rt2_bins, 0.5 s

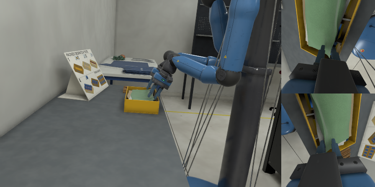R 368 -237 879, 43 0 -90, 90 0 43, 24. L 367 -51 880, 43 0 -90, -90 0 -43, 24. Base. Camera 456 1136 1193, -2 -97 -25, -100 0 7

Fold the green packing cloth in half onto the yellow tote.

0 124 128 139 127 129 128 189 124 129 138 127 130 128 191 128 128 128
